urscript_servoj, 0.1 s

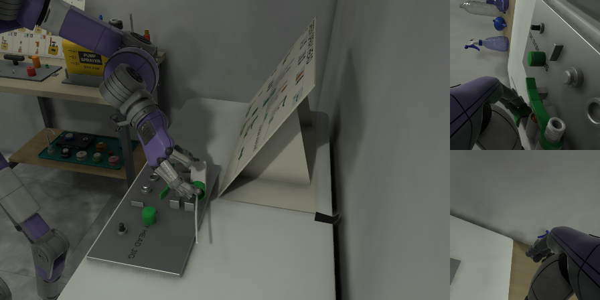R joints 138 41 -63 92 -101 107 -134, 520 -184 417, 0 0 -100, 100 0 0, 96, tips 15 -12 123, 21 106 124, 4 106 125, -13 107 122. L joints 73 42 -58 110 16 -58 -8, 608 139 51, 65 39 -65, -53 85 -2, 89, tips 14 5 125, 23 -98 126, 6 -99 126, -10 -40 60. Torso joints 429. Camera 950 -343 508, -41 72 -56, 86 51 3
servoj([2.4139, 0.7200, -1.0978, 1.5996, -1.7664, 1.8702, -2.3382]) # right
rq_move(0) # right
set_thumb([0.015, -0.012, 0.123]) # right
set_index([0.021, 0.106, 0.124]) # right
set_middle([0.004, 0.106, 0.125]) # right
set_ring([-0.013, 0.107, 0.122]) # right
servoj([1.2666, 0.7303, -1.0151, 1.9251, 0.2780, -1.0136, -0.1439]) # left
rq_move(19) # left
set_thumb([0.014, 0.005, 0.125]) # left
set_index([0.023, -0.098, 0.126]) # left
set_middle([0.006, -0.099, 0.126]) # left
set_ring([-0.010, -0.040, 0.060]) # left
set_torso([0.429])

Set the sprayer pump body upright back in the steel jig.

servoj([1.2965, 0.7300, -1.0053, 1.9174, 0.3543, -1.0289, -0.1587]) # left
rq_move(59) # left
set_thumb([0.015, -0.008, 0.127]) # left
set_index([0.023, -0.093, 0.127]) # left
set_middle([0.006, -0.093, 0.126]) # left
set_ring([-0.010, -0.041, 0.058]) # left
